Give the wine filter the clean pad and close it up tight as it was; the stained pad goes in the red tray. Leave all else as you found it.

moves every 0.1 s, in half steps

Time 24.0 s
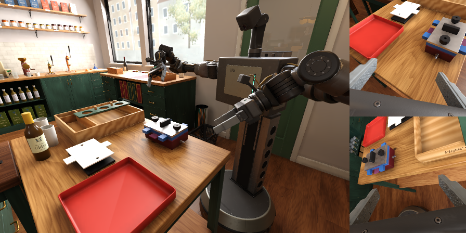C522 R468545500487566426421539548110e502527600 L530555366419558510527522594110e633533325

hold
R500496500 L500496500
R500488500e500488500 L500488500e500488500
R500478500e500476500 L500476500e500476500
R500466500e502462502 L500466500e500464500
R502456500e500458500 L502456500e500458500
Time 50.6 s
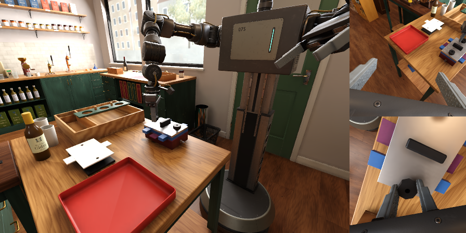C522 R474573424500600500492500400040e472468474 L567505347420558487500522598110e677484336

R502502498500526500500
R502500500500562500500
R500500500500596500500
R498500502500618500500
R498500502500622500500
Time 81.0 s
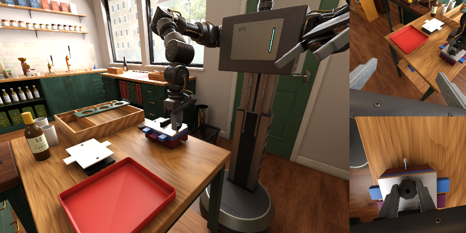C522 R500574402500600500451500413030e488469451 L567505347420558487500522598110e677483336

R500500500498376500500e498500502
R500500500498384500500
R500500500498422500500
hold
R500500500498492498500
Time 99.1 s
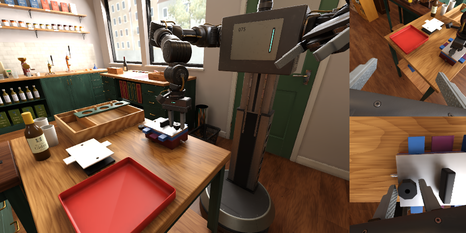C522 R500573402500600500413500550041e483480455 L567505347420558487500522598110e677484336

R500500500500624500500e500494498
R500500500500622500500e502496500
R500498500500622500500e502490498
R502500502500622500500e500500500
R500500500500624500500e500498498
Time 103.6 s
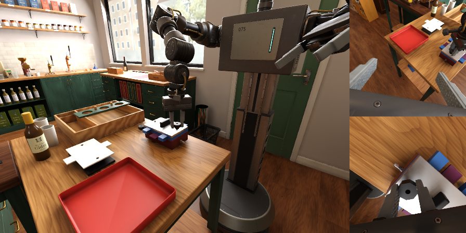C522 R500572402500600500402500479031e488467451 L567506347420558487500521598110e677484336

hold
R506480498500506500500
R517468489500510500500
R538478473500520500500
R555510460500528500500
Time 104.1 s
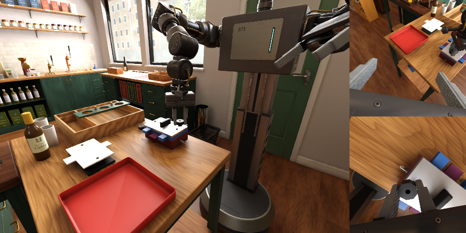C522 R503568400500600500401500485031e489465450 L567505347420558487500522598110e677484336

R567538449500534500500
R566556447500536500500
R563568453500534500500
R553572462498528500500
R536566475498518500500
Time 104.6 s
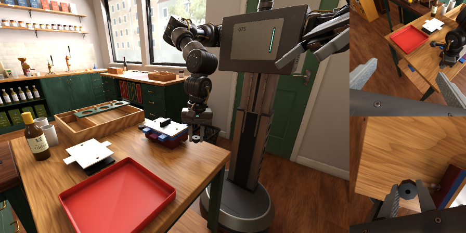C522 R519583387500600500401500515031e502480438 L567505347420558487500522598110e677484336

R517556487498510500500
R506544496
R502534500
R500520500
hold
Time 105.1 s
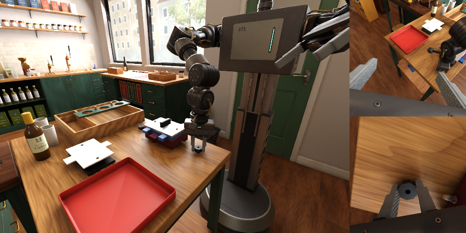C522 R521592386501600500402501517031e506488436 L567505347420558487500522598110e677484336

hold
hold
hold
R500500500500500500515
hold
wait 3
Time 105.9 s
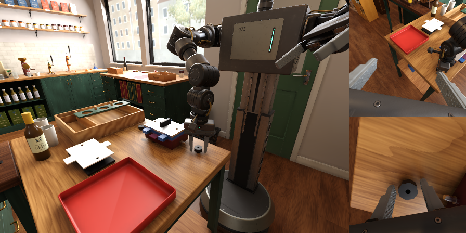C522 R521592386500600500402500517046e506488436 L567505347420558487500522598110e677484336

hold
R500488502
R500468502
R494444504496502502500
R489426511492506507500
R474416524483514513500e449426538
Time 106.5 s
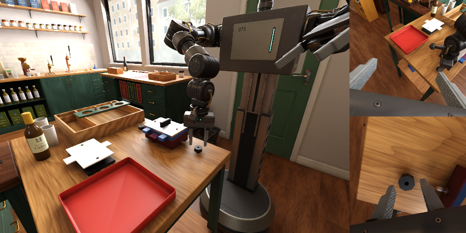C522 R520583387498600497402499519046e502481438 L567505347420558487500521598110e677484336

R458414537473520520500e438424552
R447420548466524524500e432430565
R441432552460526527500e440446564
R440442552458528525500
R440454552456528525500
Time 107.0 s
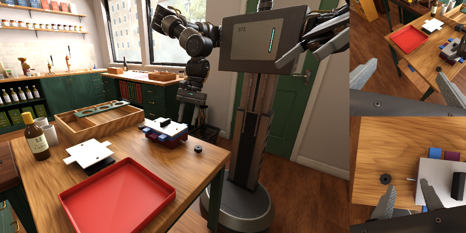C522 R508565398476593471409489540046e487466452 L567505347420558487500522598110e677484336

R439462550454526523500
R440470552453524521500
R437482550451522519500
R435498549449522520500e490536505
R445518538457516517500e497554492
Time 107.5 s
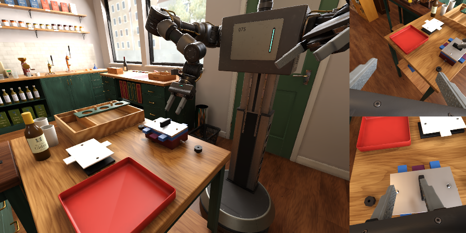C522 R494558409455572447420494560046e480468460 L567505347420558487500522598110e677484336

R461536521471510510500e494558496
R476538508484506505500e490550505
hold
R496508502
hold
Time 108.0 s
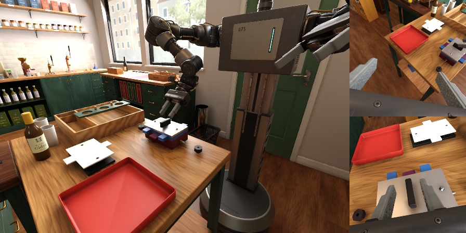C522 R487564413447559439425501566046e479476461 L567505347420558487500522598110e677484336

hold
hold
hold
R496520494500500500490e484520523
R491536491e473532540
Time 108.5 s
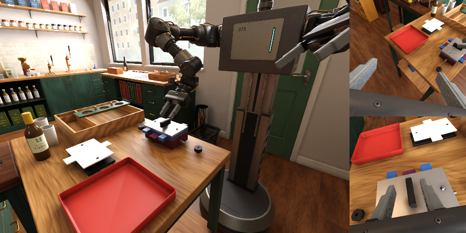C522 R487566412447559439425500566046e478478462 L567505347420558487500521598110e677484336

R487544491e473530542
R489538491e484518529
R496522494500498500500
hold
hold
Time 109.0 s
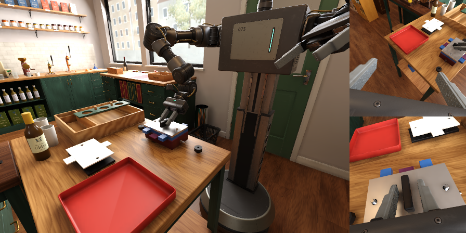C522 R485573411447559439424500565036e475482467 L567505347420558487500522598110e677484336

hold
R500500500500500500500
hold
hold
hold
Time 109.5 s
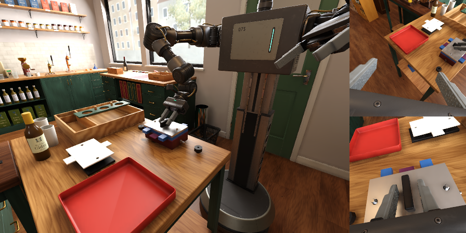C522 R485573411447559439424500565036e475482467 L567505347420558487500522598110e677484336

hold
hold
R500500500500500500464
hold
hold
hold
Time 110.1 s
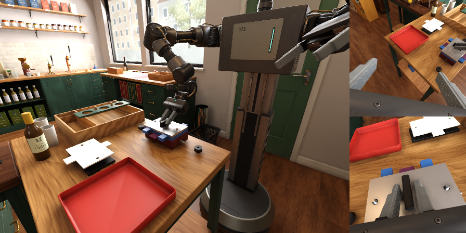C522 R485573411447559439424500565019e475482467 L567505347420558487500522598110e677484336

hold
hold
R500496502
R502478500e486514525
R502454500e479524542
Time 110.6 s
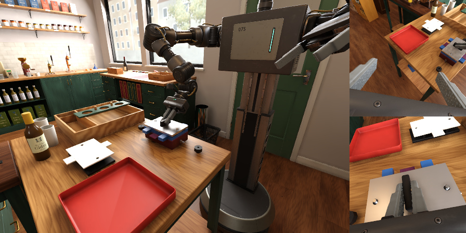C522 R485571411447559439424500565014e474483469 L567506347420558487500521598110e677484336

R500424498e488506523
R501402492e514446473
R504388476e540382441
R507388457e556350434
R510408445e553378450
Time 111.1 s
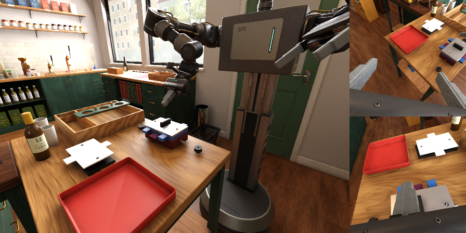C522 R486547405448559438424500565000e477467464 L567505347420558487500522598110e677484336

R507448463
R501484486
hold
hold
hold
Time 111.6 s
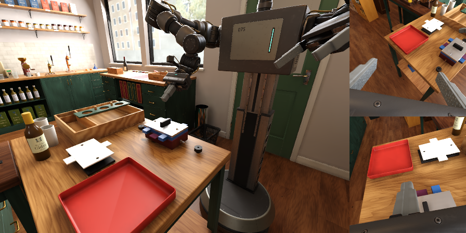C522 R487543402447559439424500565000e481459461 L567505347420559487500522598110e677484336

hold
R505524518500500500536
R507552540
R506580556
R504588554
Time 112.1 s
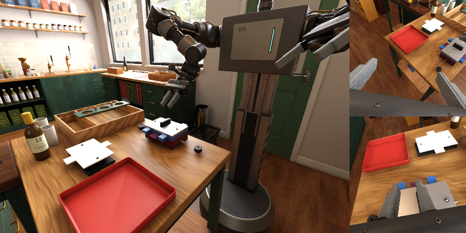C522 R488551408447559439424500565029e481466459 L567505347420558487500522598110e677484336

R501582538
R497564518
R494536506
Re496504502
hold
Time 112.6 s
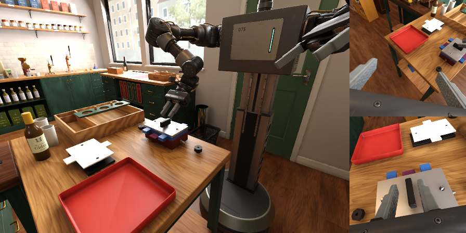C522 R487564413447559439424500565036e479478460 L567505347420558487500522598110e677484336

hold
hold
hold
R496520496e482522525
R491538493e471536546
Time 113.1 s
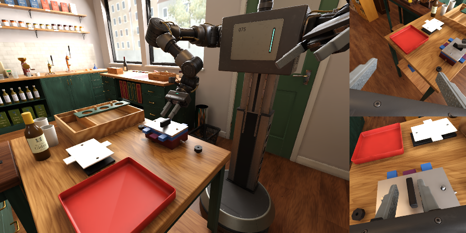C522 R487566412447559439424500566036e479478461 L567505347420558487500521598110e677484336

R487546491e469534548
R489536491e480518531
R495522492500498500500e491506517
Re496498504
hold
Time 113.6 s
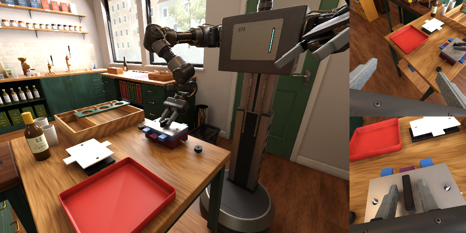C522 R485573411447559439424500565036e475483468 L567505347420558487500522598110e677484336

hold
hold
R500500502500500500464
hold
hold
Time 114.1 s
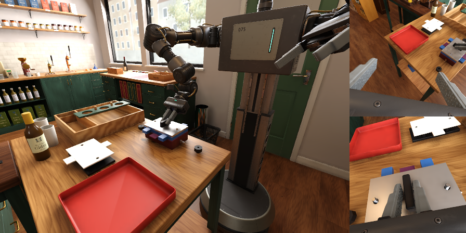C522 R486573411447559439424500565014e474483468 L567505347420558487500522598110e677484336

hold
hold
hold
R502488500
R502468500e486512525
R502438498e489504521
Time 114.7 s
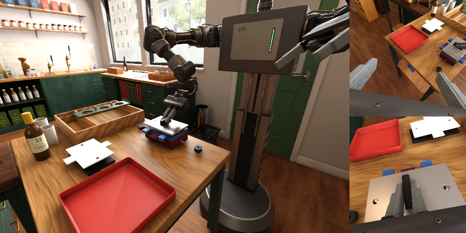C522 R486569411447559439424499565014e473484469 L567505347420558487500521598110e677484336

R502410494e502474496
R505392484e527416458
R506380468e546362441
R510388447e554360444
R515402425e549392460
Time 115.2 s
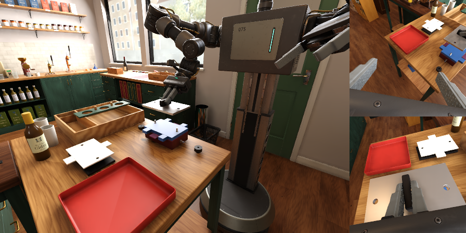C522 R487545403447559439424500565014e479464463 L567505347420558487500521598110e677484336

R520432406e544442463
R523464392e541482455
R524502388e535526449
R524532388
R523560398
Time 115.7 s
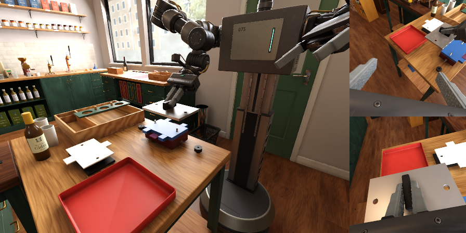C522 R492543377447559439424499565014e489462451 L567505347420559487500522598110e677484336

R522576408
R519592425
R514604441
R511612455e538584467
R508616467
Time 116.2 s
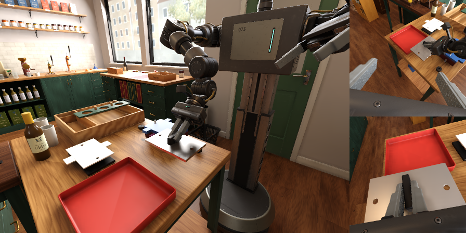C522 R496567361447559439424500565014e498482440 L567505347420559487500522598110e677484336

R507606479e523588490
R503588492e514580501
R502558500
R500526504
hold
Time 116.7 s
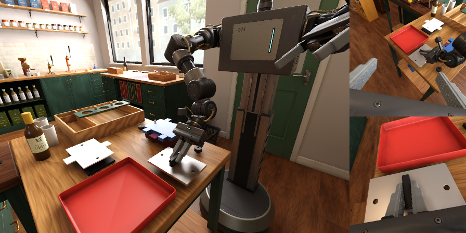C522 R496583359447559439424500565014e503497439 L567505347420559487500522598110e677484336

hold
hold
R500510502
R500522502e504524504
R502530502e504534506
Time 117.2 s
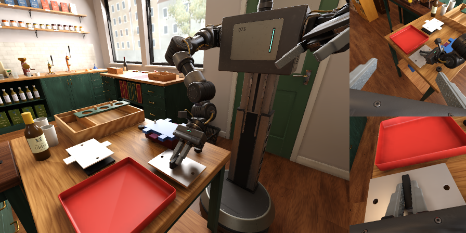C522 R497586359447559439424500565014e503499439 L567505347420558487500521598110e677484336

R502526502e501530508
R502516502
hold
hold
R500500502500500500540 L500500502500500500460
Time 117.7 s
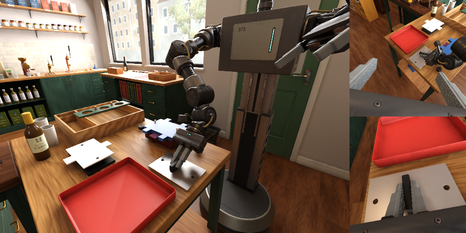C522 R497589359447559439424500565014e503503440 L567505347420558487500522598110e677484336

L500500502500500500460
L500500502500500500460
L500498500500500500460
L500498500500500500460
L500498500500500500474
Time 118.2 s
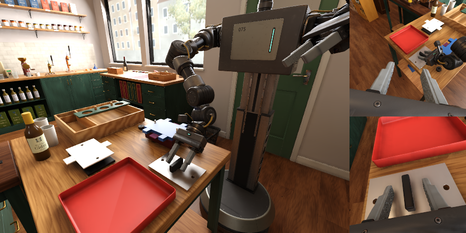C522 R497589359447559439424500565054e503503440 L567505347420558487500521598050e677484336

hold
hold
R502498502 L496502504500502500500
R507484508 L482514527502514502500
R511466515 L466530553504526506500
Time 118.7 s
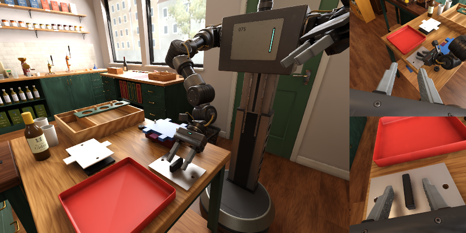C522 R498587360447559439424500565054e503502440 L565507350419558492505521598038e676485336

R508452522 L449546578507534508500
R500446524 L438554591507534508500
R470438524 L434560595508528505500
R440436526 L434562593508520505500
R415438524 L434562591508510505500
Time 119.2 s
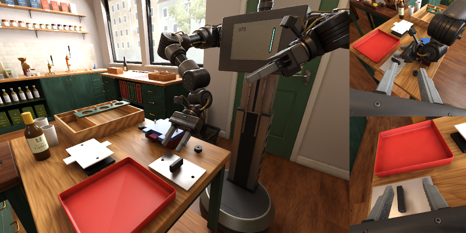C522 R491573366447559439424500565054e493493446 L550521371417553515526515595038e663499336

R409446522 L434562589508502503500
R405452521 L436562587508492503500
R403454519 L436564585508484501500e400568527
R403458517 L435564581506474502500e390568538
R405460515 L435566579506466500500
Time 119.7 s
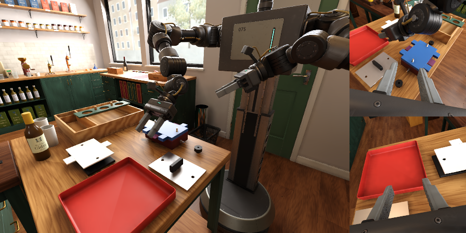C522 R468562370447559439424500565054e481481457 L534536392414551508515509598038e640516341

R419468514e467486546 L435568575506456500500
R441476510e475498538 L439566570506450500500
R468488506 L446562562504448500500e367580612
R488494501 L456552553504450500500e396616650
L459548545504450502500e424608652
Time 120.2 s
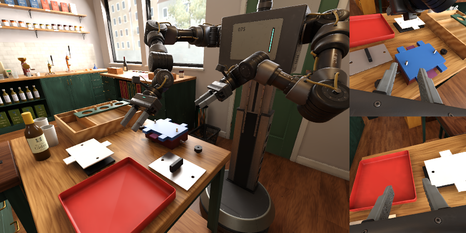C522 R457558372447559439424500565054e476479464 L521550406417552480480505598038e610536364

L459554545506444500500e433572635
L459560543504438500500e426530615
L461564545506436500500e422508612
L463562539504440500500e427494601
L470556528504450500500e441486578
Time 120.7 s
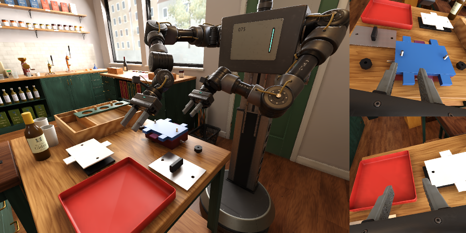C522 R458558372447559439424500565054e476479464 L511566418438554443433500574038e592545393

L481546513502464500500
L492526503502482500500
hold
hold
L500500500500500500500
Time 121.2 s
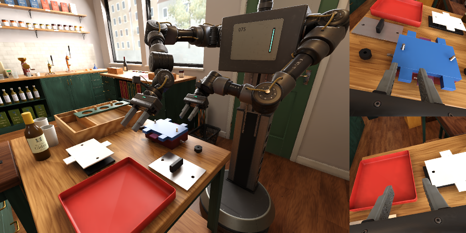C522 R458558371447559439424500565054e476479464 L509570419445555437424500566038e587543400

hold
hold
L498514496
L493532490
L489542487
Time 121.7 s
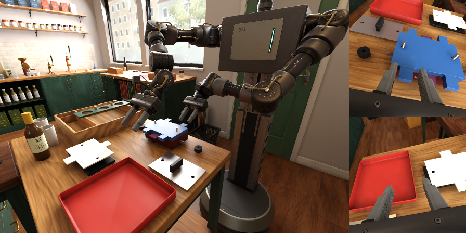C522 R458558372447559439424500565054e476479464 L508574418445554436424500565038e586541399

L489540487
L493526492
L498512496
hold
hold
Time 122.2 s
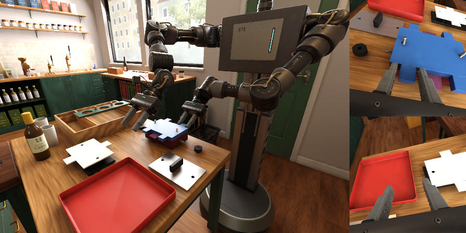C522 R458558372447559439424500565054e476479464 L507579416445554437424500565038e584539398

hold
L500500500500500500462
hold
hold
hold
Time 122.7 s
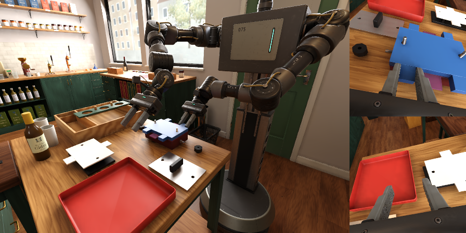C522 R458558372447559439424500565054e476479464 L507579416445554437424500565027e584539398

L500492500
L500474502
L500454502
L500440504500504500500
L504438498500512502500
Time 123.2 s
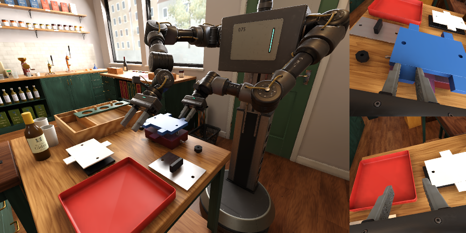C522 R458558372447559439424500565054e476479464 L507570417445556438425500567027e586541399

L519448481500532502500
L537460459498548502500
L554472440498556502500
L560482438498552504500
L552490446500540502500
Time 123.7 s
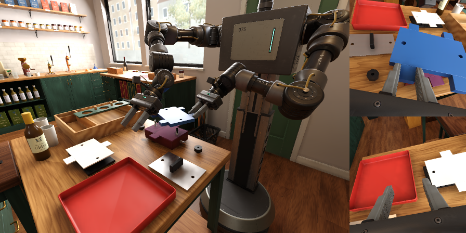C522 R458558371447559439424500565054e476479464 L517562406424553464457500590027e599537375

L539496461500528500500e503334373
L530502472500518498500e486328409
L530502472500516498500e479312435
L532500468502516498500e479314459
L535500461502516500500e494346474
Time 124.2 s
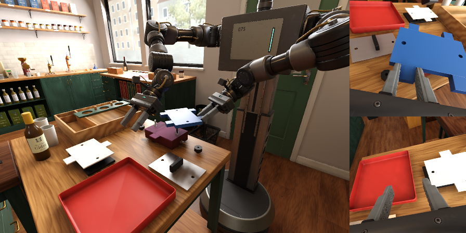C522 R458558372447559439424500565054e476479464 L525563399420555477473500596027e596496353

Re498502500 L539500455502516500500e516396475
L541498451500514500500e544450465
L539494453500514502500e569494455
L545496449500514502500e604530441
L561500432500516504500e656550431
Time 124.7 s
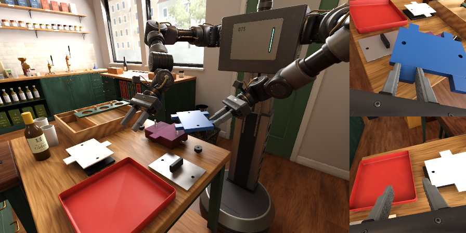C522 R458558372447559439424500565054e476479464 L535563388418556488485500599027e609484344

L575502419500516504500e690550435
L582502410500512502500e697542452
L577502418500506502500e675532474
L562502434e634528493
L541502457e588518500
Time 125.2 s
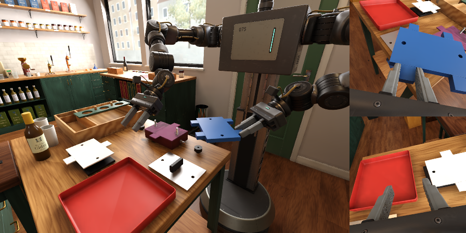C522 R458557371447559439424500565054e476479464 L552563369416554494493500600027e650493334

L517500479e542508501
Le510506501
hold
hold
hold
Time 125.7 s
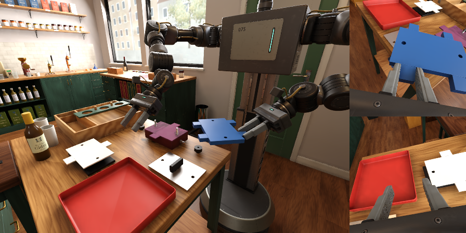C522 R458558372447559439424500565054e476479465 L554564368416555494492500600027e655494334

hold
hold
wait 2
Re496510506
Re487528517
Re482548529
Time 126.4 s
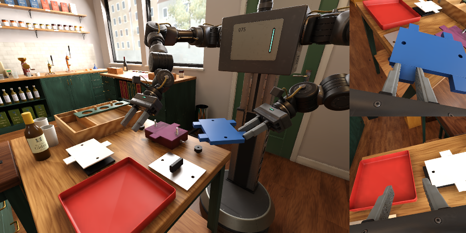C522 R458558371447559439424500565054e475481466 L554564368416555494492500600027e655494334

Re484560533
Re490564531 L500498502
Re492564531
Re498568528
Re500568528
